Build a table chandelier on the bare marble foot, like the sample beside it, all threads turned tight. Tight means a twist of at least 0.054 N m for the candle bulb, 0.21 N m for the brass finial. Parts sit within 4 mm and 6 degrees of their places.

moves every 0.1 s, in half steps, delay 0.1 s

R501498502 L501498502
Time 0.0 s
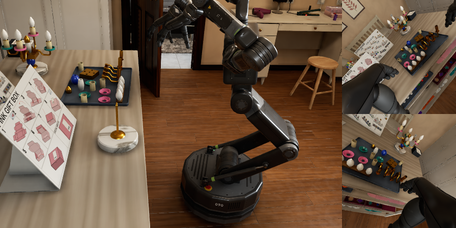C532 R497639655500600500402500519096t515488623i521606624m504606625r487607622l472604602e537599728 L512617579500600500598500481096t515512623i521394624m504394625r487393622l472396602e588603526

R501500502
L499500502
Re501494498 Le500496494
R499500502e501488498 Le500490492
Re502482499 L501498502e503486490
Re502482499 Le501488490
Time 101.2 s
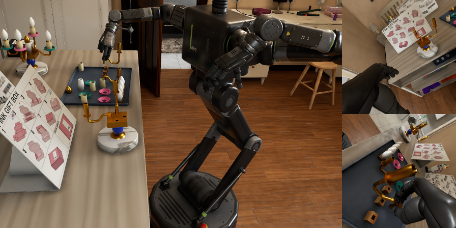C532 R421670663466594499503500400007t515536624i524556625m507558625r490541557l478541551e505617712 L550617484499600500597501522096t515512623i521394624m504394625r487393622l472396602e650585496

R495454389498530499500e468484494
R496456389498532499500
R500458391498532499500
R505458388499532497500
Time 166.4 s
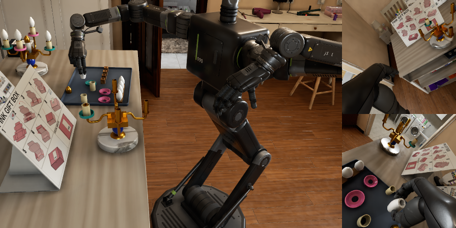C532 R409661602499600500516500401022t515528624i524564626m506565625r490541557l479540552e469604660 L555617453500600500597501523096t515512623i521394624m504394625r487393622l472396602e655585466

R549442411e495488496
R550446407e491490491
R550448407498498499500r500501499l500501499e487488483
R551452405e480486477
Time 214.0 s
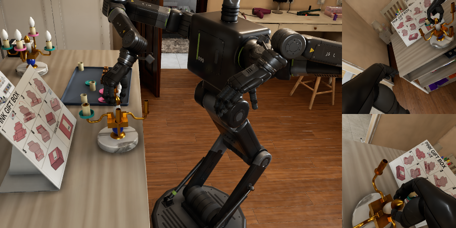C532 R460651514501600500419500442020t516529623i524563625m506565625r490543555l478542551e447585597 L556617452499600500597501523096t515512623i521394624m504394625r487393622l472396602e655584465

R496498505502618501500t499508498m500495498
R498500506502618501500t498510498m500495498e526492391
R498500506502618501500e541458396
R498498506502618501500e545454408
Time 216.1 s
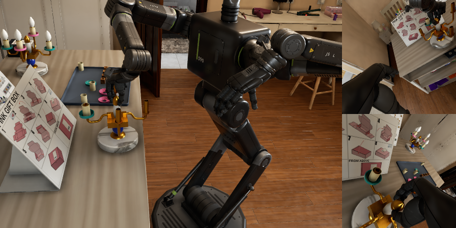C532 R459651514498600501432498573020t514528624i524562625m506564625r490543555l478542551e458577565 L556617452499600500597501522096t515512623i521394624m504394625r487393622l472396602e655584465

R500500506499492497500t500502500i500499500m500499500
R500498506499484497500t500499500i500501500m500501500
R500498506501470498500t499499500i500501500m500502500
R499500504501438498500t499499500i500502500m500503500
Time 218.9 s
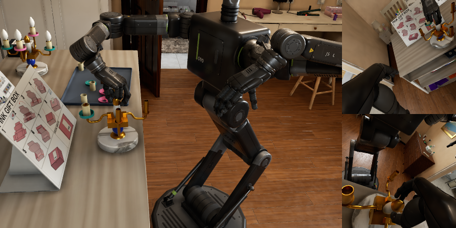C532 R460651514501600500600499500032t514523624i524570625m507570625r490540566l479539560e447602585 L555617452499600500597501522096t515512623i521394624m504394625r487393622l472396602e655584465

hold
hold
hold
Rt501505500i500495500m500496500
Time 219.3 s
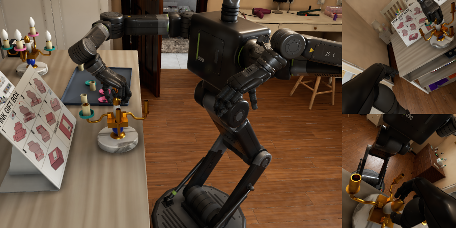C532 R459651515500600500600500506032t514523624i524570625m507570625r490540566l479539560e447602584 L555617452500600500597501522096t515512623i521394624m504394625r487393622l472396602e655584465

hold
Rt500505500i500495500m500496500
Rt500501500i500495500m500495500
R499500502500498500500t500499500
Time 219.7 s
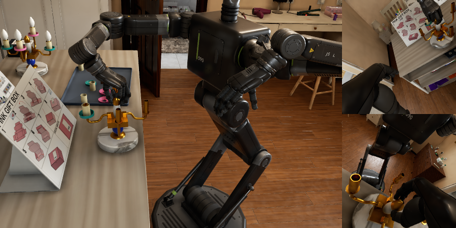C532 R459651514500600500600500506023t515527625i524565625m507566625r490540566l479539560e447602584 L556617452499600500597501523096t515512623i521394624m504394625r487393622l472396602e655584465

Rt500504499i500499500m500499500r500500499l500500499
R497500501t501510498i499499499m500499499r500500497l500500497
Rt501513497i499497499m500497498l501500497
R497500501500524500500t501509498i499497499m500497499r500500497
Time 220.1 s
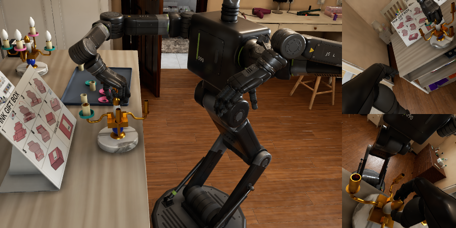C532 R459651514500600500600500507021t515529624i524564625m507565625r490540564l478539558e447602584 L556617452499600500597501523096t515512623i521394624m504394625r487393622l472396602e655584465

R499500502500568500500t500508498i500495499m499495499r500500497l501501498e489496564
R499500502500602500500t500509498l501500498
R499498504500614500500m499495498r500500497l500500498e493486605
R497500501499616502500t501510498m500494498r500500497l500500498
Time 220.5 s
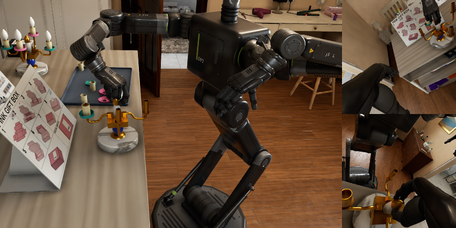C532 R459651514500600501592501460020t515529624i524563625m506565625r490540561l479540555e445601599 L556617452499600500597501522096t515512623i521394624m504394625r487393622l472396602e655585465

R497500501497616501500t502511497i499495498l500500498e506464590
R497500501497606501500t502511497i498494498m500493497r500501497l500501498e510448571
R497500501498590499500l500501498
R497500501498578499500e511446523
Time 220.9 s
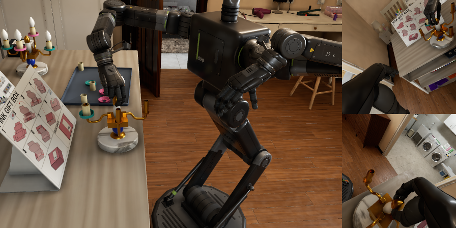C532 R460651514499600501539501408020t515530624i524563625m506565625r490540558l478540553e446592613 L556617452499600500597501523096t515512623i521394624m504394625r487393622l472396602e655584465

R496498501500574500500
R497500503500574500500t501508498i499495499m500495498r500501499l500501499e506470500
R497500503500574500500
R495500503500576500500t500509497i499494498m500494498r500502499
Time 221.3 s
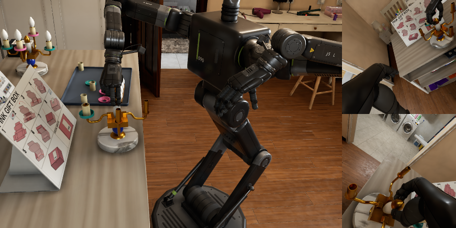C532 R460651514500600501490501401020t515530624i524564625m506566625r490541557l478541551e448585614 L556617452499600500597501523096t515512623i521394624m504394625r487393622l472396602e655584465

R495500503500586500500t501511497i499493498m500492497
R495500503502598501500
R495500503502606501500t500510497
R495500503502612501500
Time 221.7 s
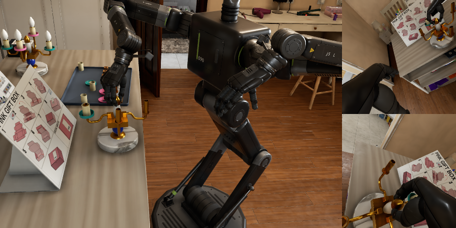C532 R460651514501600500436501423020t516530624i524564625m507566625r490543556l478542551e447584603 L556617452499600500597501523096t515512623i521394624m504394625r487393622l472396602e655584465

R495500503501618503500e508490387
R494500504501618503500
R496500505502618501500e524492390
R498500506503618499500t500512497m499495498e537468396
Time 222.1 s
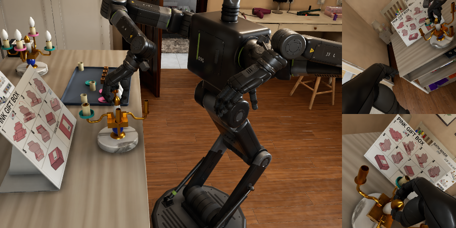C532 R460651514500600500400500491020t516529624i524563625m507564625r490543556l478542551e449584582 L556617452499600500597501523096t515512623i521394624m504394625r487393622l472396602e655584465

R498500506502620501500e547452402
R498500506502618501500e540476418
R498498506502588501500
R498500506501544498500
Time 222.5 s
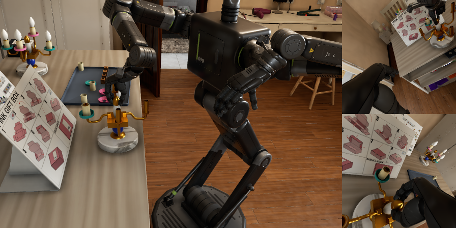C532 R459651514499600500424499565020t516529624i524562625m506564625r490543556l478542551e456579567 L556617452499600500597501523096t515512623i521394624m504394625r487393622l472396602e655584465

R500500506
hold
hold
R499498502500500500500
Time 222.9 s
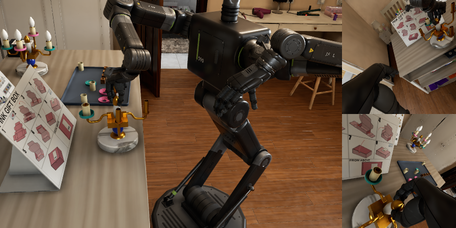C532 R459651514499600500431500572020t515528624i524562625m506564624r490543556l478542551e456579566 L555617452500600500597500522096t515512623i521394624m504394625r487393622l472396602e655584465

hold
hold
hold
R499498502500500500500
Rt500513497i499496499
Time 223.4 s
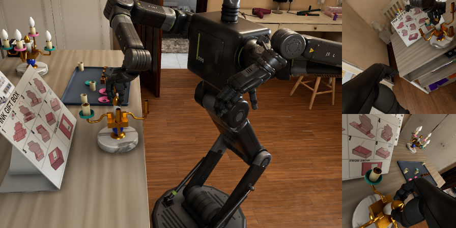C532 R459651514498600500431499573020t515528624i523562625m506564625r490543556l478542551e457579566 L556617452499600500597501522096t515512623i521394624m504394625r487393622l472396602e655584465

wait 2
R499500504501498496500t500511497i500496499m500496499
R500500506501492496500t500505499i500498499m500498499
R500500506501482496500t500499500i500501500m500500499
R500500506501468498500t500499500m500501500
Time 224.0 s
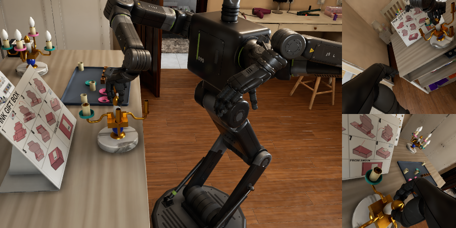C532 R459651514499600500429499570021t515528624i524562625m506564625r490543556l478542551e456579567 L556617452499600500597501523096t515512623i521394624m504394625r487393622l472396602e655584465

R500500506501438498500t499499500i500502500m500502500
R501500504501408498500t498499500i500503500m500503501
R499500502501390498500t498497499i500505500m500505500e482478568
R499500502501386498500m500503500
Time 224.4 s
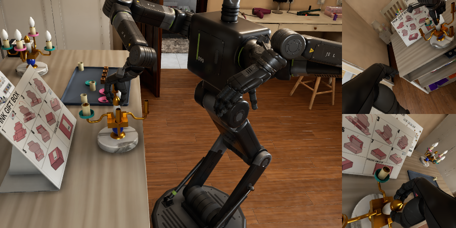C532 R459651514500600500405499531026t515525625i524565625m506566625r490543556l478542551e453576576 L556617452499600500597501522096t515512623i521394624m504394625r487393622l472396602e655584465

R499498502501386498500t500498500i500503500m500502500r500499502l500499501e479490594
R499500502501386498500i500502500r500497503l501497503
R500498500498388499500m500501500r500498506l500499504e486506607
R500498500498388499500i500501500r500499504l500499503
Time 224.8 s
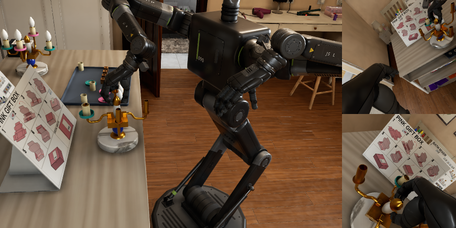C532 R459652515500600501411500455032t514522624i524569625m506569625r490541558l478540553e450576596 L556617452499600500597501522096t515512623i521394624m504394625r487393622l472396602e655584465

R499498502498396499500r500500503l500501504
R497500501499404497500m500501501r500500502l501499504e503502568
R496500501499414497500r500500502l501499504
R496498499499424497500r500500502
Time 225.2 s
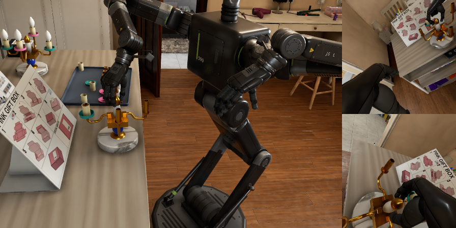C532 R460652515499600501461501408033t515523625i524570625m506570625r490540563l479539558e450576610 L556617452499600500597501522096t515512623i521394624m504394625r487393622l472396602e655584465

R496498499499432497500r500500502
R496498499498432499500r500500502e488548517
R496498499498428499500e480584515
R497500501500426500500e479602506
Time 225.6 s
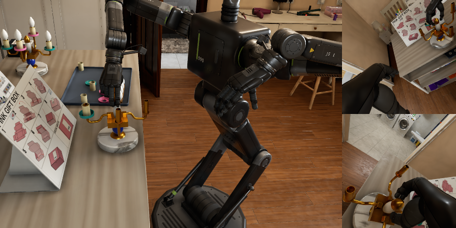C532 R460651514500600501508501400033t515523625i524570625m506571626r490540565l479539560e448585613 L556617452499600500597501523096t515512623i521394624m504394625r487393622l472396602e655584465

R497500501500420500500e482602485
R497500501500408500500
R499502502500394500500
R500498500498386499500
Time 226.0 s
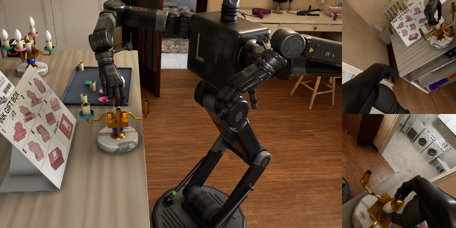C532 R459651515500600501561501421033t515523625i524570625m506571626r490540566l479539560e445601606 L555617452499600500597501523096t515512623i521394624m504394625r487393622l472396602e655584465

R500500500500384500500
R498500499500386500500e507506395
R500500500500396500500e512488401
R497498501502434501500
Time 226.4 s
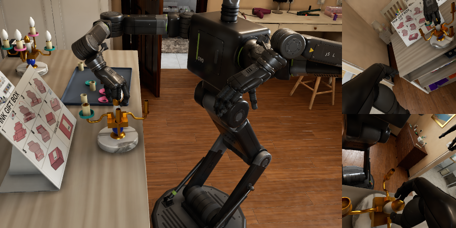C532 R459651514500600500599500486033t515523625i524570625m506571626r490540566l479539560e446603587 L555617452499600500597501523096t515512623i521394624m504394625r487393622l472396602e655585465

R499498502502472501500
hold
hold
Rt500501500m500499500
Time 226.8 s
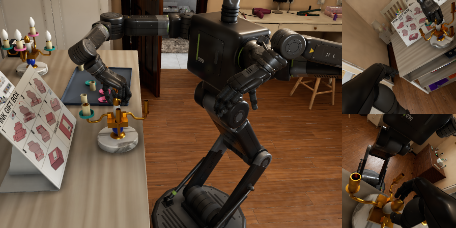C532 R460651514500600500600500507033t515523625i524570625m506571626r490540566l479539560e447602584 L555617452499600500597501523096t515512623i521394624m504394625r487393622l472396602e655585465

Rt500506500i500496500m500494500
hold
Rt500506500i500496500m500494500
Rt500500499i500496500m500496499
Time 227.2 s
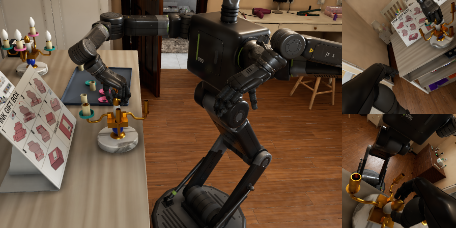C532 R460651514500600501600500506025t515527625i524567625m506565626r490540566l479539560e447602584 L556617452499600500597501522096t515512623i521394624m504394625r487393622l472396602e655585465

Rt500501499i500498500m500499499
Rt501506499m500497499
Rt501512498i499498499m500495498r500500497l500500498
Rt501509499i500499500m500496499l501500497
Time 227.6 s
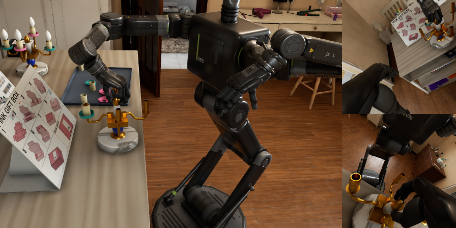C532 R459651514500600501600500506022t515528624i523564625m506564625r490540565l479539559e447602584 L555617452499600500597501523096t515512623i521394624m504394625r487393622l472396602e655585465

R499498502500528500500t500508498i500499499
R499500502499572502500t500509498i500498499m500495498r500500497l501501497e489498566
R499500504499604502500i499497499m500494498
R499498504498616499500r500500497l500500498e493488609
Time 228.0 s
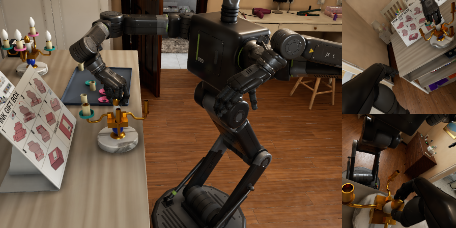C532 R459651514499600501594501467021t515529624i524564625m506565626r491540561l479540555e445602594 L555617452499600500597501522096t515512623i521394624m504394625r487393622l472396602e655585465

R497500503498616499500t501510497m500493497r500500497l500500498
R497500501500614500500t502511497i500496499m500492497l500500498e506464590
R497498501500604500500t502512497i500495499r499501498l500501498e510448566
R497498501498592499500m499491497r499501498l500501498
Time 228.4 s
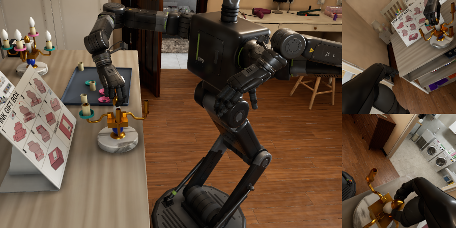C532 R460651514500600501545501411020t515530624i524564625m507565626r491540558l479540553e446596611 L556617452499600500597501523096t515512623i521394624m504394625r487393622l472396602e655584465

R497500501497582501500e511446525
R497500503499576502500r500501499l500501499
R499500504502576501500e504478501
R497500503501576498500
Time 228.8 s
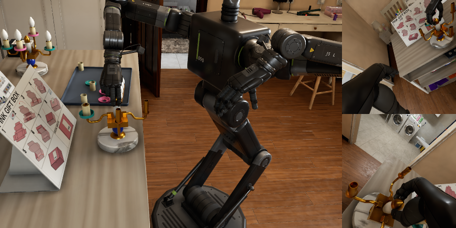C532 R460651514500600501493501400020t515530624i524564625m506565626r490541557l478541551e447587614 L556617452499600500597501523096t515512623i521394624m504394625r487393622l472396602e655584465

R497500503500580500500r500502499l500501499
R497500503500590500500
R497500501502600501500
R496500501502608501500
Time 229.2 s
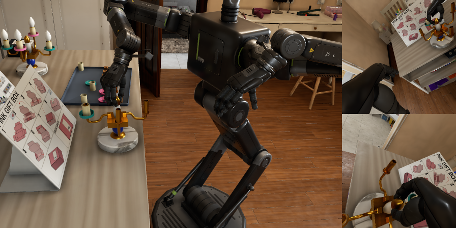C532 R460651514500600500438500421020t516530624i524564625m506565626r490543556l478542551e447587607 L556617452499600500597501522096t515512623i521394624m504394625r487393622l472396602e655585465

R495500503502614501500e504488392
R495500503499618502500
R497500503499618502500e516496389
R497500503502618501500t499512496m500493497e528480391
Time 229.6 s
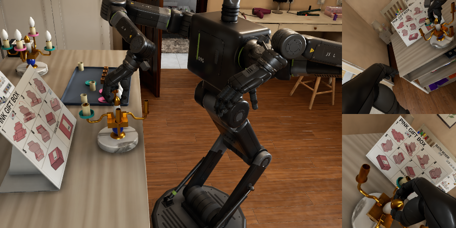C532 R460652514500600499401500488020t516529624i524564625m506564626r490543556l478542551e448586586 L556617452499600500597501523096t515512623i521394624m504394625r487393622l472396602e655584465

R496500505502616501500e543450396
R496500505502616501500e542462411
R498498506500612500500e539472427
R498500506500574500500
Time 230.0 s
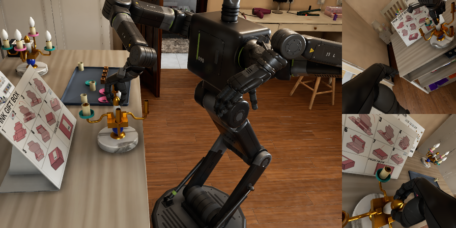C532 R460652514500600500422500562020t516528624i524563625m506564625r490543556l478542551e455579568 L556617452499600500597501523096t515512623i521394624m504394625r487393622l472396602e655584465

hold
hold
hold
R499498504
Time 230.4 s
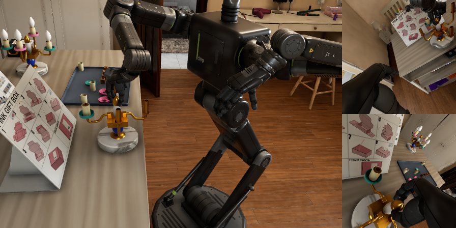C532 R459652514499600500431499572020t515528624i524562625m506563625r490543556l478542551e457579566 L555617452500600500597500522096t515512623i521394624m504394625r487393622l472396602e655584465

R499498502500500500500
hold
hold
hold
R499498502500500500500
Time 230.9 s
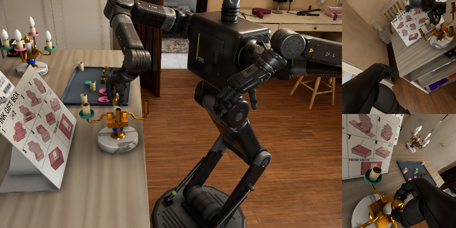C532 R459652514499600500432499573020t515528624i524563625m506563625r490543556l478542551e457579566 L555617452500600500597501522096t515512623i521394624m504394625r487393622l472396602e655584465

hold
hold
hold
R499498502500500500500
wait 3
R499498504499496497500t500510498i499498499m500495498
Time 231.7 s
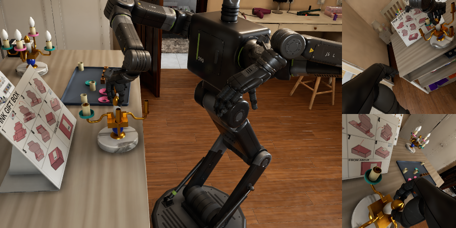C532 R459652514499600501432499573020t515528624i524563625m506564625r490543556l478542551e457579565 L555617452499600500597501522096t515512623i521394624m504394625r487393622l472396602e655584465

R498498506499492497500t500504499i500499499m500498499
R498498506499482497500t500499500i500501500m500501500
R498500506500470500500t500499500
R499500504500438500500t499499500i500502500m500502500
